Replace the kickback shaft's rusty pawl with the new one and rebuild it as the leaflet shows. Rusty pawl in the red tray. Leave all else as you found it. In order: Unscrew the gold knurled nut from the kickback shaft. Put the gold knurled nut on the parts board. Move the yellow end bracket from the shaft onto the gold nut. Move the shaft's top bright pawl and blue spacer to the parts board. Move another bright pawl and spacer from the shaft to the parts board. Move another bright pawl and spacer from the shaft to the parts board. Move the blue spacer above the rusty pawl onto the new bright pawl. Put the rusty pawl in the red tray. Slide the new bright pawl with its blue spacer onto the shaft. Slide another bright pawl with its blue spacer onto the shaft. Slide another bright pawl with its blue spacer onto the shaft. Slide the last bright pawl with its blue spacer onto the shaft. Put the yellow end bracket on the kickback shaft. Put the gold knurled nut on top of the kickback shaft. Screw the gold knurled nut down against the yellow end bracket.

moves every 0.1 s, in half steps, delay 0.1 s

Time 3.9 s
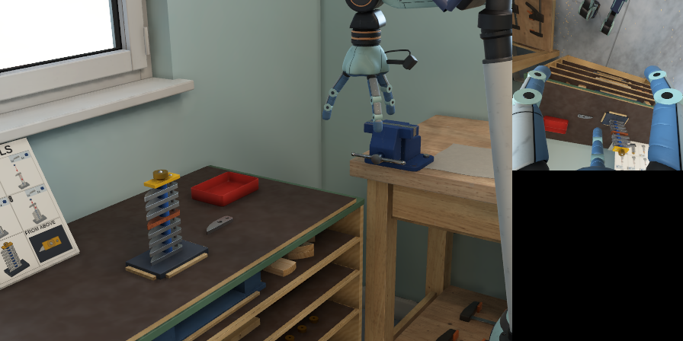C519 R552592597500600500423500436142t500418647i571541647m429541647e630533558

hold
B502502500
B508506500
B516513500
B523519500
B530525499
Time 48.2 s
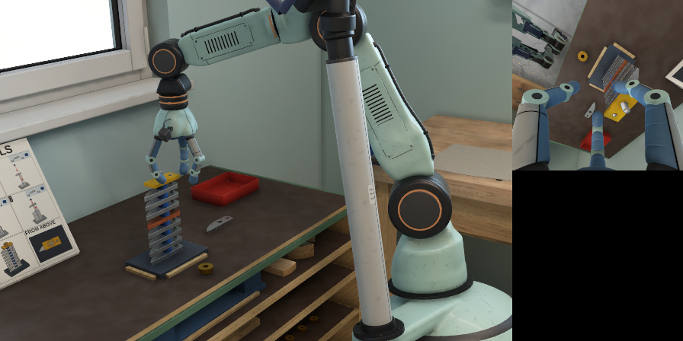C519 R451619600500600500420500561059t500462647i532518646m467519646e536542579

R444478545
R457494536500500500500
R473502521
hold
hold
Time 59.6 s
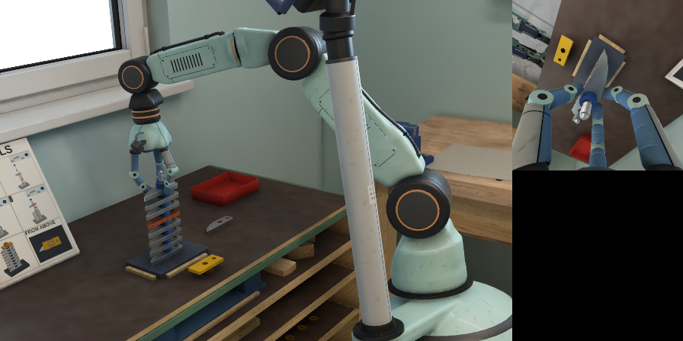C519 R439631608506600495421508561029t500467647i513508647m483510646e517556586

Rt500519493i482489487m519489489
Rt500528488i473483477m528484480
Rt500529486i474481476m524483481
Rt500529486i478480480m517484486
Rm515484487
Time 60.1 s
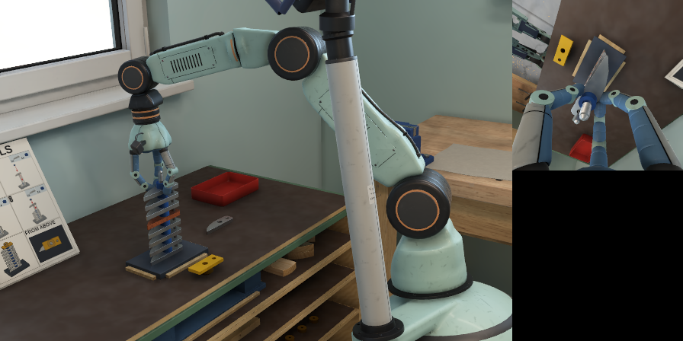C519 R438631607506600495421508561016t500470646i506507644m494507642e517556586

Rt500528487
Ri479479480m515483487
R501496501
R501480501i480478480m514483487
R501462499
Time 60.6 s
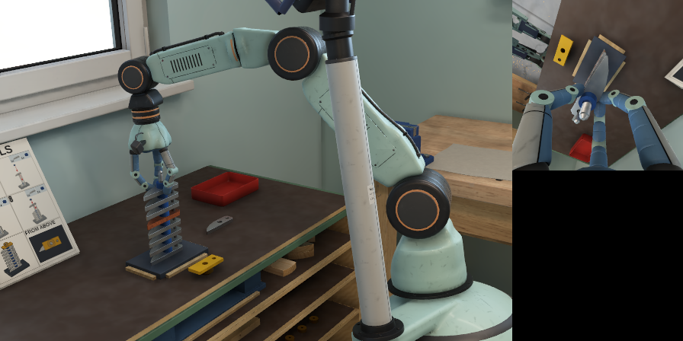C519 R438630608506600495421508561016t500470646i506507644m494507642e518556586

R501442499
R501432499t500529486i481478480m513483488
R498438494
R489448488i482477481
R471470470m512483489
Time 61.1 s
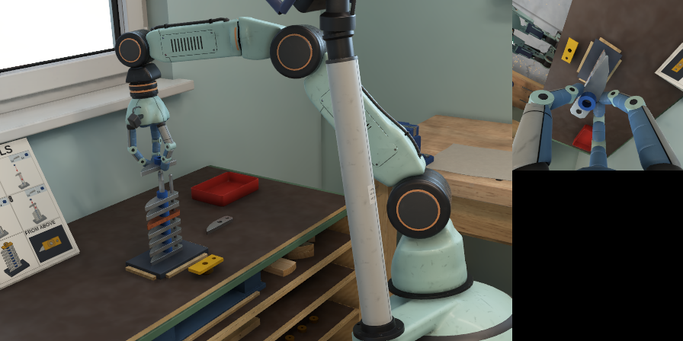C519 R438615606506600495421507561016t500469647i505506644m494506642e517555585

R453490451
R441504434
R437506430i484477482m512483490
R447514440
R463526458t500530485m511484490
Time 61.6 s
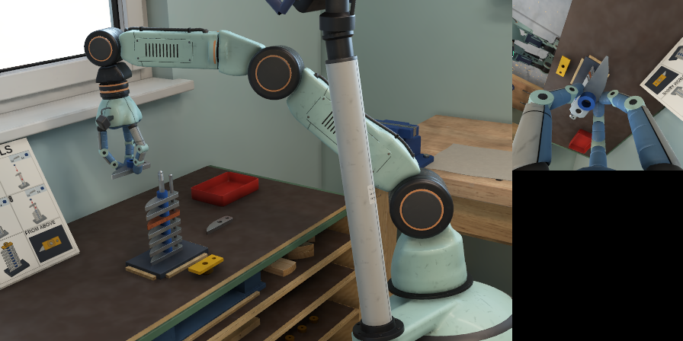C519 R423615591506600495421508561016t500469647i505506644m493506643e504566579

R477554475
R483580483i485476482m510484490
R484598485
R484602482t500531485m509484491
R484606482
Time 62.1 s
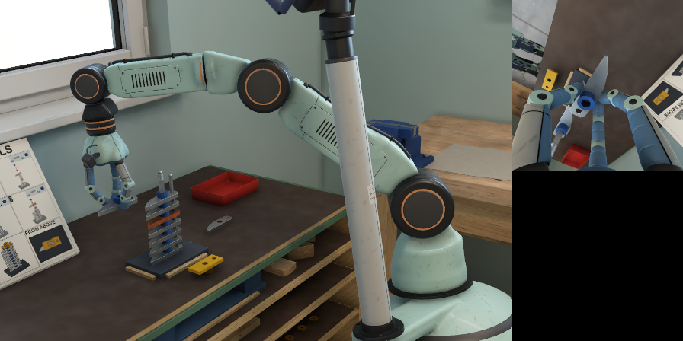C519 R418637585506600495421508561016t500468647i506505644m493505643e500570577

R484604482i486476483m508484492
R484608482
R485604484m507484492
R491592490
R496576496
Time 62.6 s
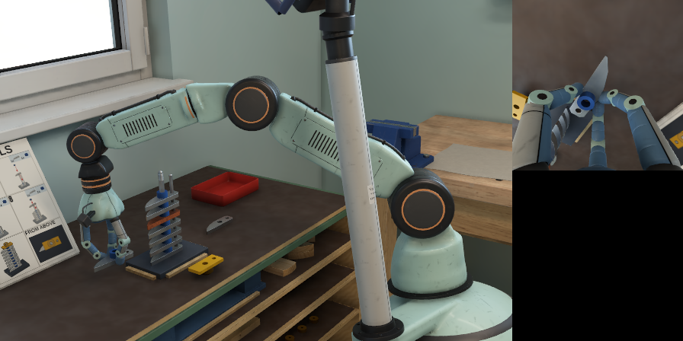C519 R414665580506600495421508561016t500468647i506505644m493505643e494580576

R499552499m506483492
R500532500t500525489i487484487m507490494
R503514500t500509498i496494497m502496499
Rt500499500i501500500m499501500
Rt500497500i503501500m498501500
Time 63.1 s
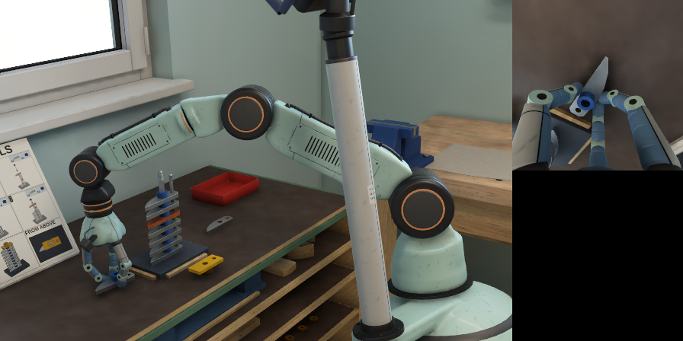C519 R414673580506600495421508561018t500467647i505506644m492506644e492582576

Rt500496499i505502500m496502500
Rt500487499i526513502m479511502
Ri531515502m478512503
Rt500495500i532516501m479511503
R499502499t500504500i524512499m484509501
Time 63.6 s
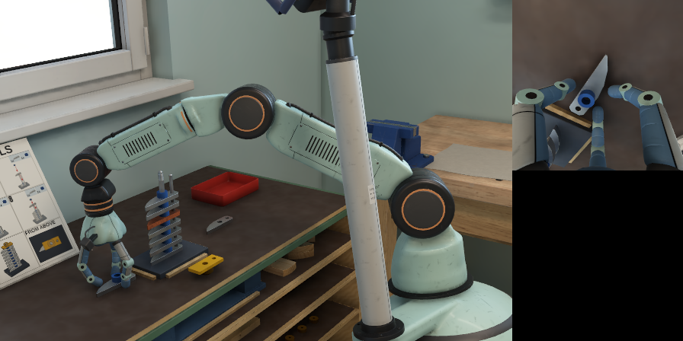C519 R414672580506600495421507561059t500454646i531518645m474515645e493582576

R500488500t500509500i516508499m487507501
R501468501i509504500m489506501
R505436506i493496502m498501501
R512410511i487494502m504498500
R520400520m506497500
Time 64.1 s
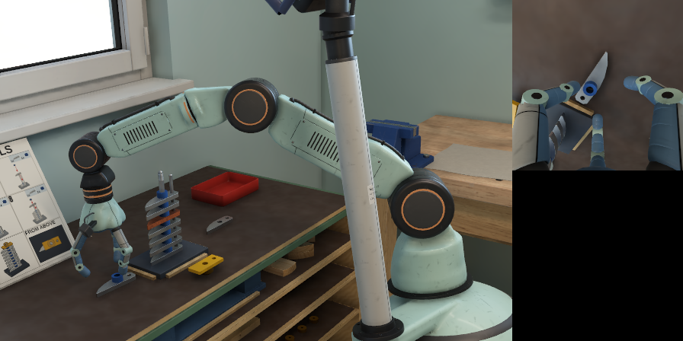C519 R415660581506600495421507561068t500462646i540522646m463521647e496576577

R524400527i492496500
R525402528i497498500
R525402528m501499500
R525400528
R527402530
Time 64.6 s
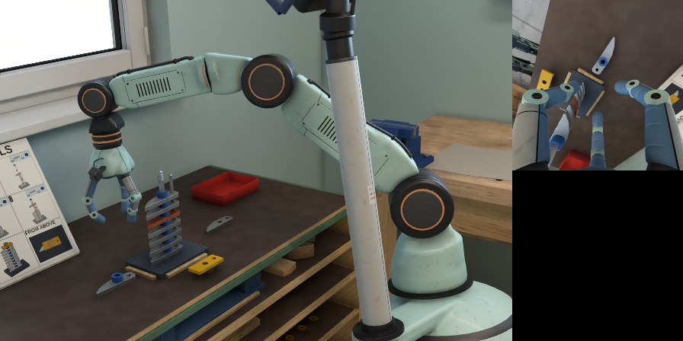C519 R421635588505600495421507561059t500463646i533519646m468519646e503567579

R535412536
R543422548
R553448560
R557472564
R548488554
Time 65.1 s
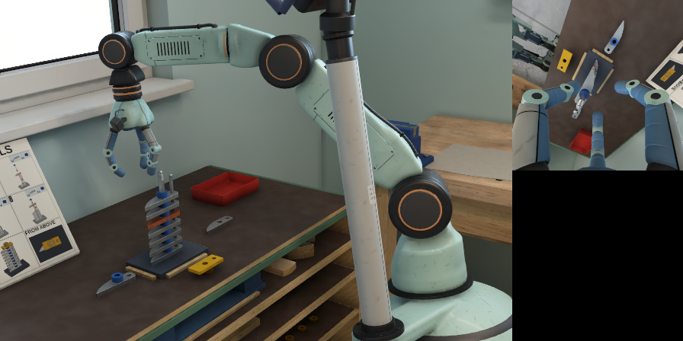C519 R434615603505600495421507561059t500463646i532519646m468519646e515557583

R532498536
R516502518
hold
hold
hold
R499512499
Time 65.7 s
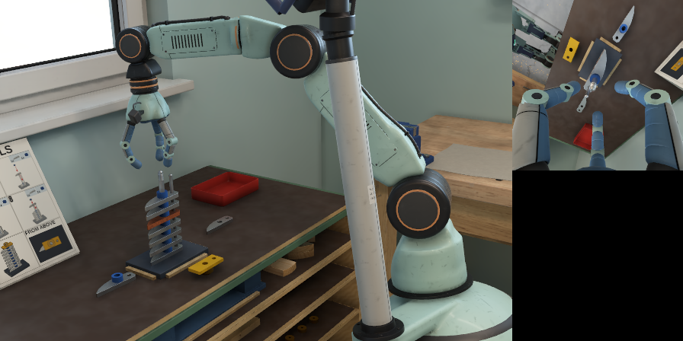C519 R439615608506600495421508561059t500463646i532519646m468519646e518555585

R500526500
R500546500
R499560501
R499570501
R500570500
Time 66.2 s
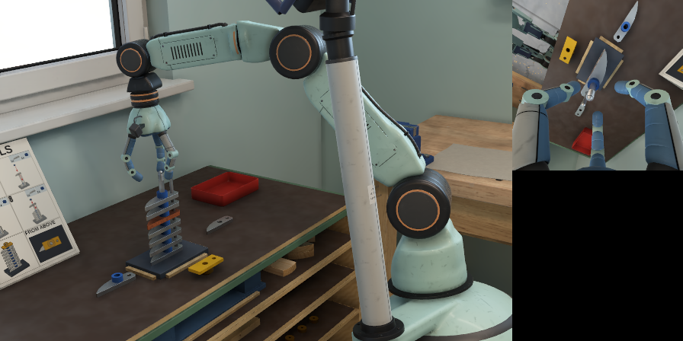C519 R438626608506600495421508561059t500463646i532519646m468519646e517556586

R501556499
R500536500
R500516500
hold
R500500500
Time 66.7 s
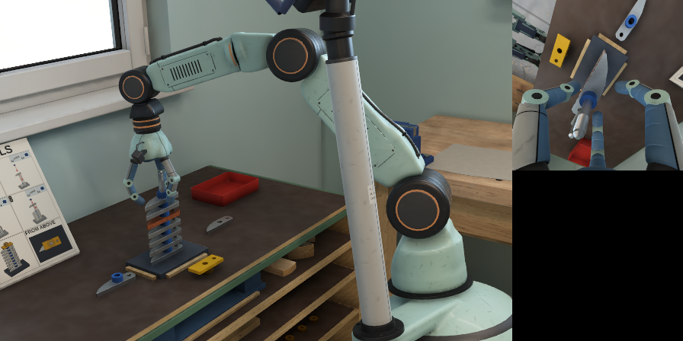C519 R439637608506600495421508561059t500463646i532519646m468519646e517557586

Rt500504500i496498500m504498500
hold
Rt500504500m504498500
Rt500504500i497498500m504498500
Rt500504500i497498500m504498500
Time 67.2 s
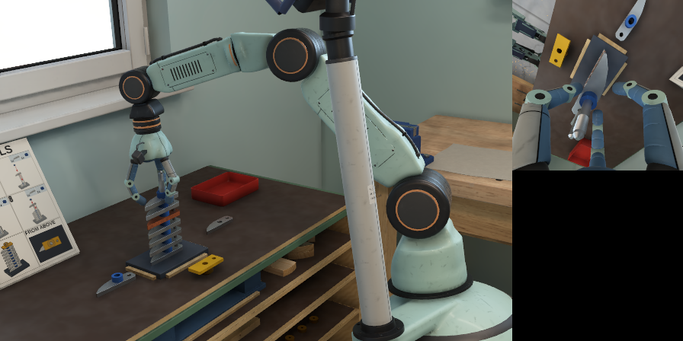C519 R438637608506600495421508561050t500467646i529516646m472516646e517557586

Rt500499500i497498500m504498500
Ri497498500m504498500
Ri497498500m504498500
Ri497498500m504498500
Ri497498500m504497500
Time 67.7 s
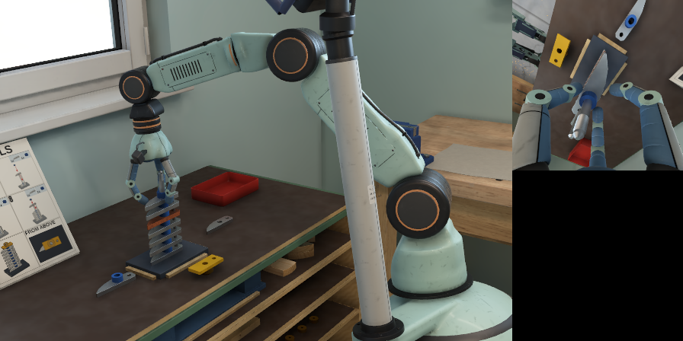C519 R438637608506600495421508561043t500466646i525514646m477514646e517557586

Ri497498500m504497500
Ri497498500m504497500
Ri501501500m504498500
Rm504498500
Rm504498500
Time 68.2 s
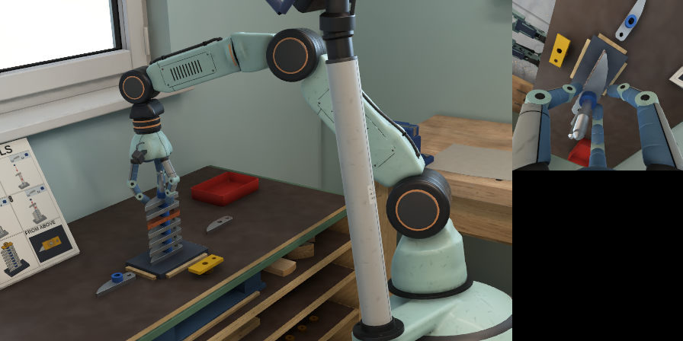C519 R438637608506600495421508561037t500466646i522513646m483510646e517557586

Rm504498500
Rm504497500
Rm501499499
Rt500511497i487493495m512492493
Rt500521492i476486487m523486483
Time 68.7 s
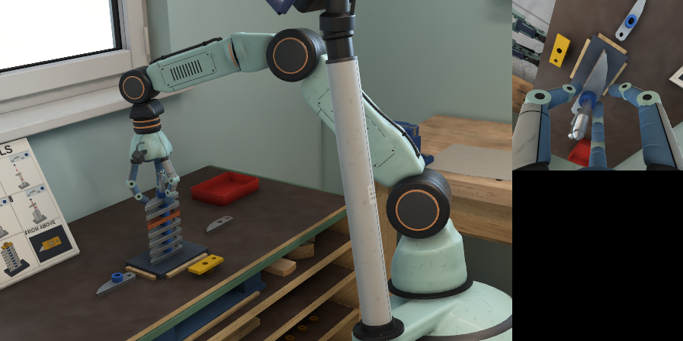C519 R438637608506600495421508561032t500467646i521512645m488508646e517557586

Rt500527489i470483481m528483477
Rt500525489i481488487m521482481
Rt500528488i485488490m516482486
Rm515482486
Ri485487489m515481486
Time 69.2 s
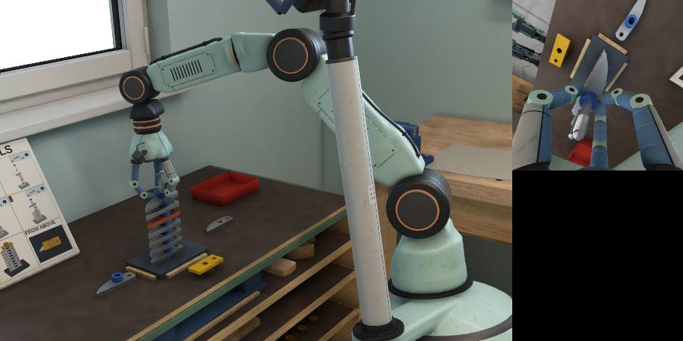C519 R439637608506600495421508561017t500470646i509508641m497507642e517557586

R499498499i485486488m515480484
R499484499
R500466500t500527488m514479485
R500446500
R499434499i486485488m513478485
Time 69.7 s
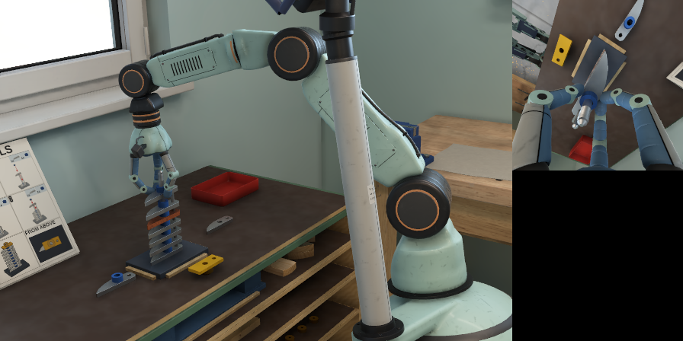C519 R439630608506600495421508561017t500470646i509508641m497507642e518556586

R499430499
R500432497
R498444491i487486489m512478486
R494458481
R488478460
